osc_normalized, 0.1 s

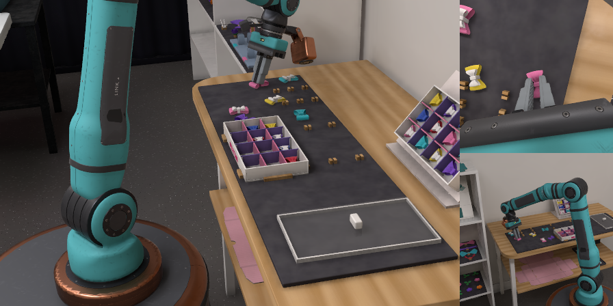R 353 488 33, -25 -27 -93, -74 68 0, 12. Camera 676 -1183 658, -22 87 -45, 97 22 -5

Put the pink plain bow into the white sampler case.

[0.000, 0.002, 0.029, 0.000, 0.000, 0.000, 0.82]
